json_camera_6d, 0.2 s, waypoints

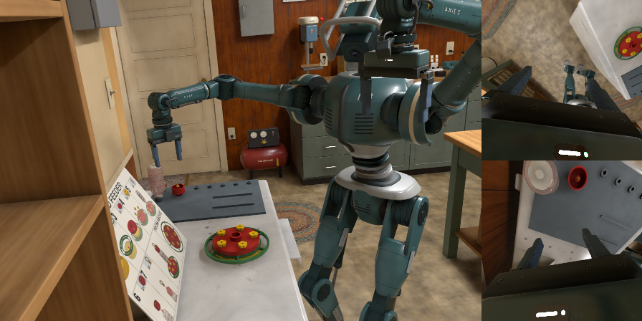R -254 -1 1423, 9 94 33, 79 -27 56, 76. L 307 -97 815, 8 94 34, -67 -20 72, 110. Base. Camera 653, -8 -94 -34
{"right": {"position": [-0.254, -0.001, 1.423], "rotation": [-0.613, -0.212, 0.762, 0.786, -0.268, 0.557], "gripper": 0.076}, "left": {"position": [0.307, -0.097, 0.815], "rotation": [-0.739, 0.284, -0.611, -0.669, -0.199, 0.716], "gripper": 0.110}, "base": [0.000, 0.000, 0.000]}

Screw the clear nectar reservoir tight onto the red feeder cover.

{"right": {"position": [-0.314, -0.023, 1.480], "rotation": [-0.617, -0.217, 0.756, 0.783, -0.269, 0.561], "gripper": 0.076}, "left": {"position": [0.307, -0.097, 0.815], "rotation": [-0.739, 0.284, -0.611, -0.669, -0.199, 0.716], "gripper": 0.110}, "base": [0.000, 0.000, 0.000]}
